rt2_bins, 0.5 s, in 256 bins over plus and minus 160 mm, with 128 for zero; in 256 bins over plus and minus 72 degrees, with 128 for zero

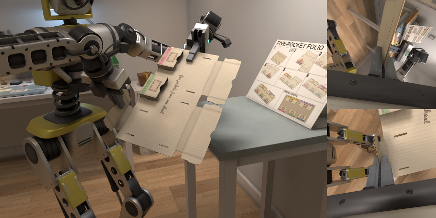R 301 -71 975, -15 52 -84, 99 13 -9, 1. L 373 194 1057, 5 -85 -53, 24 -50 83, 1. Camera 817 -555 1191, -57 75 -33, 81 59 -6

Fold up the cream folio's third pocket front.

0 136 154 88 127 139 134 254 127 128 128 144 71 86 255
